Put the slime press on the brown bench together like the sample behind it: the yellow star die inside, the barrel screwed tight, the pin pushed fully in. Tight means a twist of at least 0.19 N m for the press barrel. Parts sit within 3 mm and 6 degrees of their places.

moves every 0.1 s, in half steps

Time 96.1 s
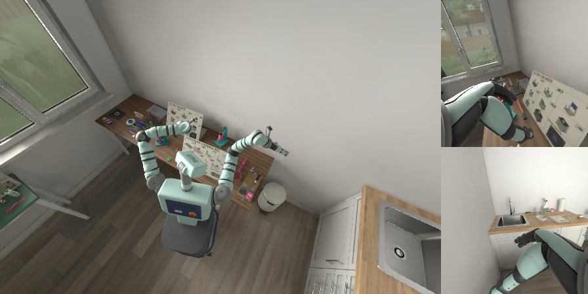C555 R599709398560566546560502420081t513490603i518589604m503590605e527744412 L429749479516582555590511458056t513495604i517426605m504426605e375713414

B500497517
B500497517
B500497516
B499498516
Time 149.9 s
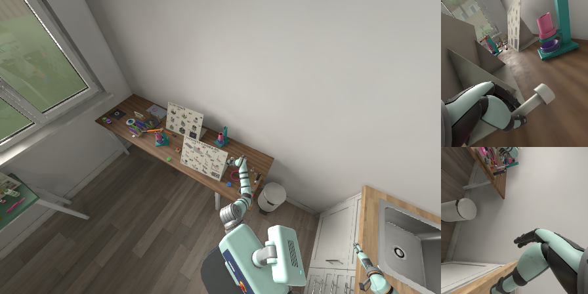C555 R700769260552582525477486596081t513491604i518587605m504588606e649737164 L529829435508597523595500468013t513474605i517449605m503449605e554801345

L532452491500512500500
L547436486500518500500
L556426486500520500500
L562420486500520500500
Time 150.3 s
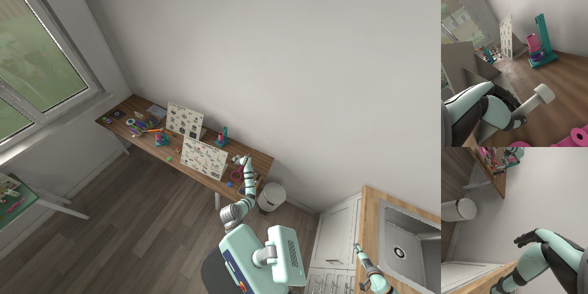C555 R700769260552582525477486596081t513491604i518587605m504588606e649737164 L541814433511597521589500455013t513474605i517449605m503449605e561798343

L560418487500520500500
L559418486500520500500
L557418484499520499500e534466501
L556418486499518499500
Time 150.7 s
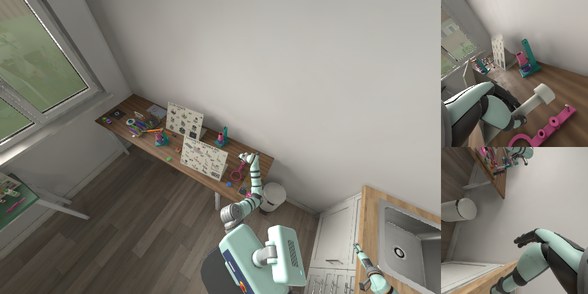C555 R700769260552582525477486596081t513491604i518587605m504588606e649737164 L554796429514597519582500442013t513474605i517449605m503449605e569791342

L556416486500516500500
L556414486500514500500
L553416486500514500500
L550414486500514500500
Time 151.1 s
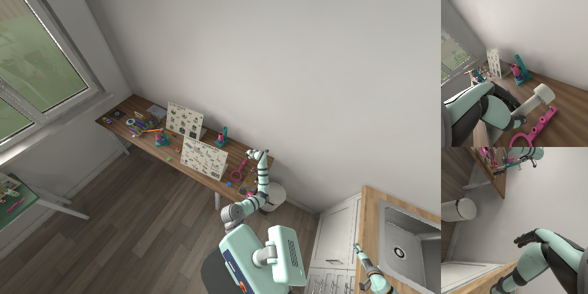C555 R700769260552582525477486596081t513491604i518587605m504588606e649737164 L567778426516597518575500433013t513474605i517449605m503449605e577780342

L549412485499512499500
L549412485499510499500
L550412486500510500500
L552414487500508500500e519438503
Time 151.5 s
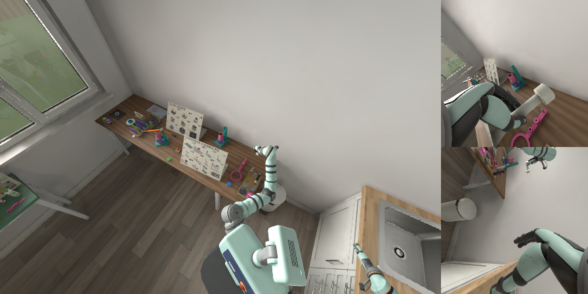C555 R700769260552582525477486596081t513491604i518587605m504588606e649737164 L579759423517597516569500428013t513474605i517449605m503449605e584765342

L552416487500508500500
L552416487501506499500
L555416487501504499500
L555418487500504497500
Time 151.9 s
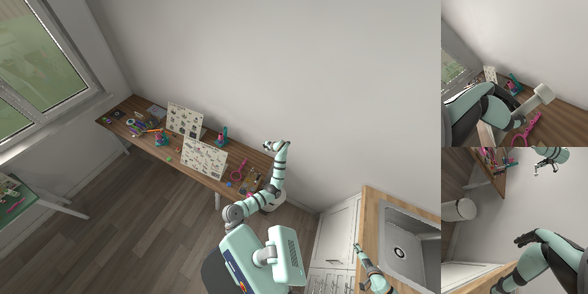C555 R700769260552582525477486596081t513491604i518587605m504588606e649737164 L592741420517597515566500425013t513474605i517449605m503449605e588750341

L553422489
L543436491501502499500
L528456493
L513478498
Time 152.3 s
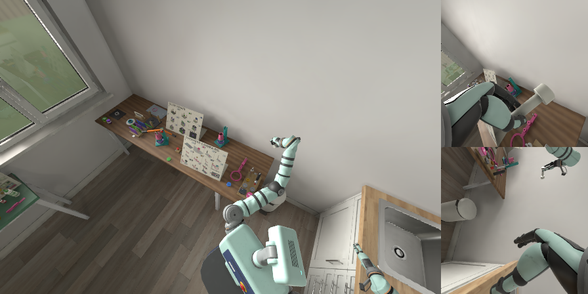C555 R701769260552582525477485596081t513491604i518587605m504588606e649737164 L601729418518597515565500424013t513474605i517449605m503449605e588735340

L503492500
hold
hold
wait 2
L494500500
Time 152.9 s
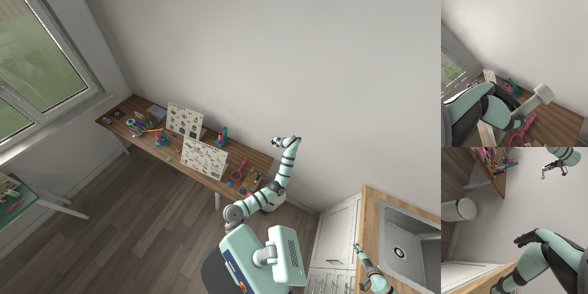C555 R700769260552582525477486596081t513491604i518587605m504588606e649737164 L601728418518597515565500424013t513474605i517449605m503449605e588734340

hold
L496498502
hold
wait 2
B499502500
